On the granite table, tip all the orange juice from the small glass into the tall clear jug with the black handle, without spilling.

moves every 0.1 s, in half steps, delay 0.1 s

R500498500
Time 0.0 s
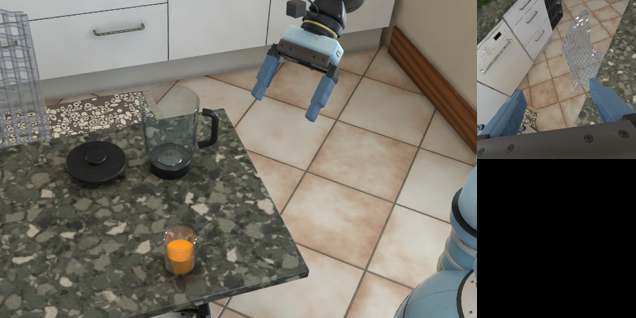C543 R527682479460564435418506556094e657616519

R498504502
R492516505
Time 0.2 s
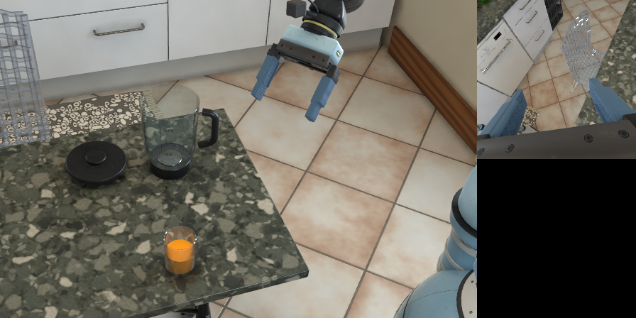C543 R526683479460564435418506556094e657616519

R485534509498502502500
R475554516496504504500
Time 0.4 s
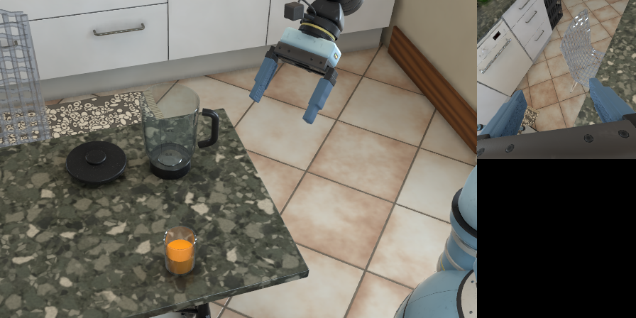C543 R525687480459564435418506557094e655616519

R466572525494506506500
R460586529494506506500
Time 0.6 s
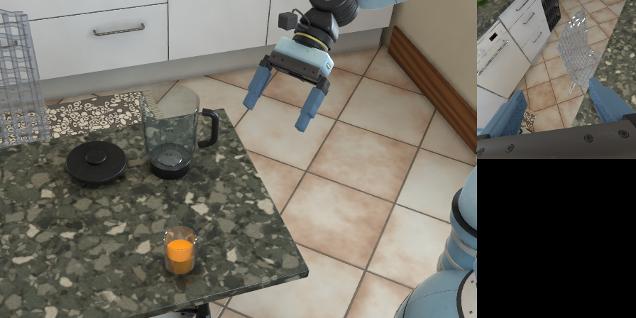C543 R521694483457562434419505558094e650616519

R458590533494506506500
R457592535495506508500
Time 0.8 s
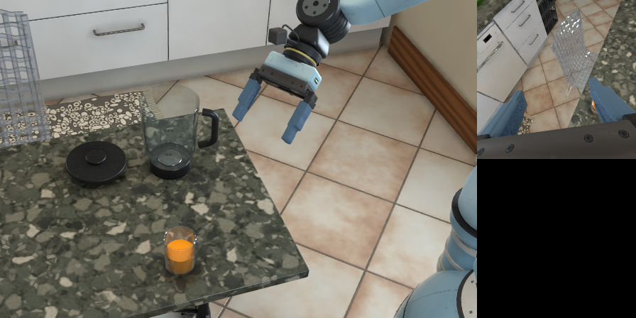C543 R517704486454559434420505560094e642617519

R457592539495506508500
R457592537494506506500
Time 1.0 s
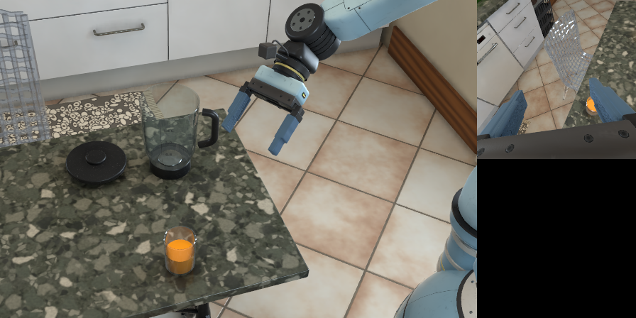C543 R512714490451556434421503561094e632618519

R457592537494506506500
R457590535496506506500e402530504
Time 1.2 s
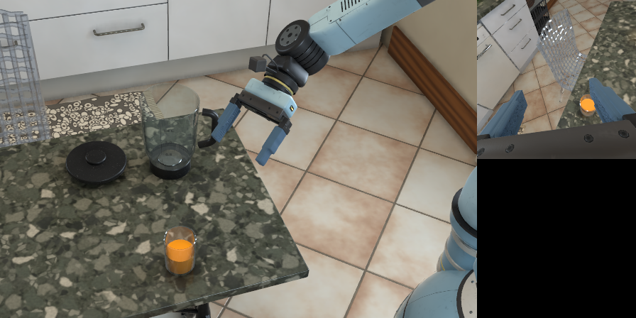C543 R507725494448554433422503563094e621621520

R458590533495506508500e400536504
R458592529495506508500
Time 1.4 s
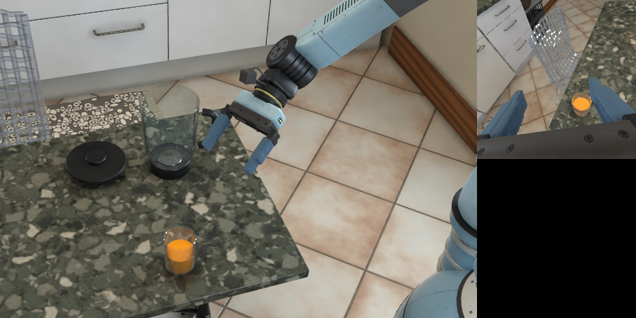C543 R503734498445551434423502564094e611625520

R458596531494508506500
R460596523494508506500
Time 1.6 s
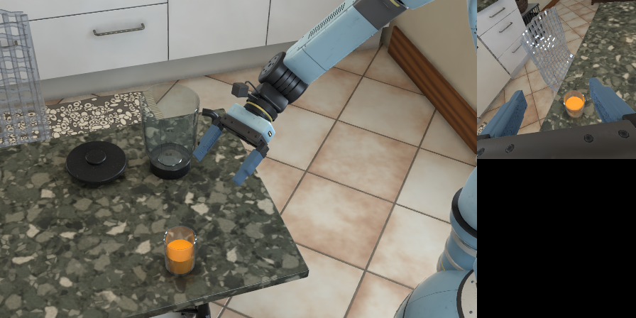C543 R498745501443548434425501566094e599630522

R459596519494506506500
R461596513496504506500e400568508
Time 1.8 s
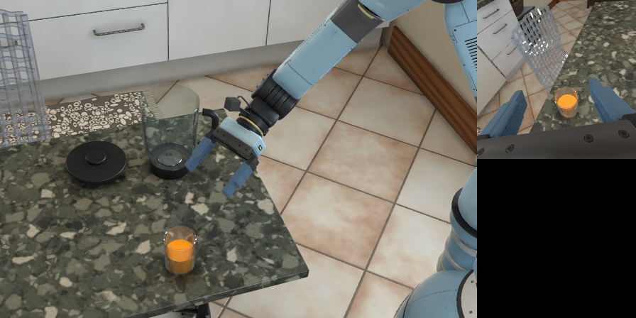C543 R494756503440545434426501568094e589637524

R464592507496504506500e410568503
R472582496496504504500e424562502
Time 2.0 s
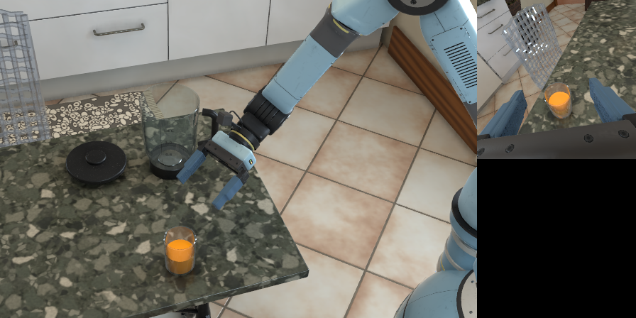C543 R490766504438543434427500569094e578644524

R480562498
R487540493
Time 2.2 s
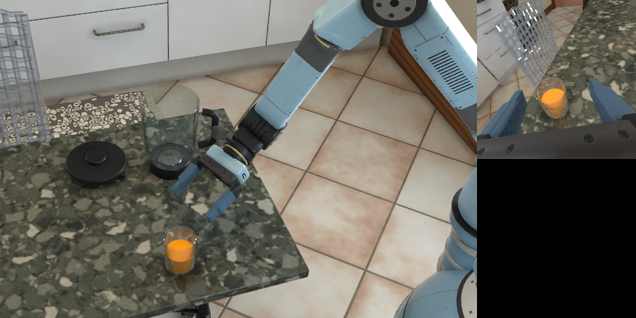C543 R487774504437542435428500569094e572650525

R494520496
hold
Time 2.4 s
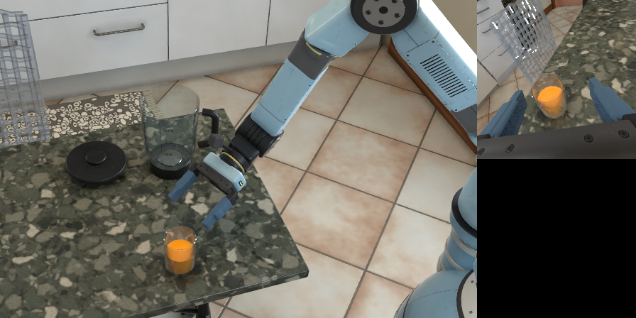C543 R487776503437542435428500569094e570652525

R500498500
hold
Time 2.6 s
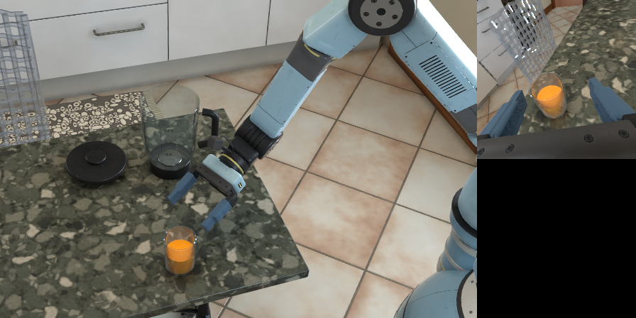C543 R487777503437542435428500569094e570652525

hold
hold
